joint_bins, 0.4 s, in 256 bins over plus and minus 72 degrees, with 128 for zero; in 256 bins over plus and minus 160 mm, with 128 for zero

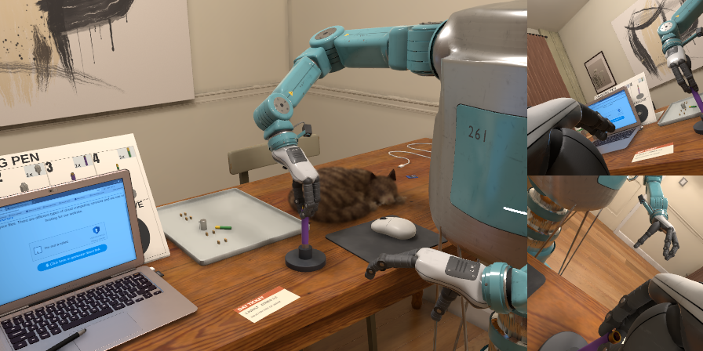R joints 96 86 -114 118 -64 52 104, 324 -316 124, -1 0 -100, 1 100 0, 5, tips 14 36 123, 24 56 125, 6 56 125. L joints 26 52 -66 124 -2 -8 59, 342 27 113, 12 -66 -74, -61 54 -58, 96, tips 15 12 123, 21 -106 124, 4 -106 125. Torso joints 297. Base. Camera 823 566 535, -40 -86 -31, -90 43 -4

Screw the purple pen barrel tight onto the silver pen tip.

125 137 129 137 114 112 158 0 128 128 128 128 128 128 128 128 128 128 128 128 128 128 128 128 255 128 128 128 128 128 128 128 128 128 128 128 128 128
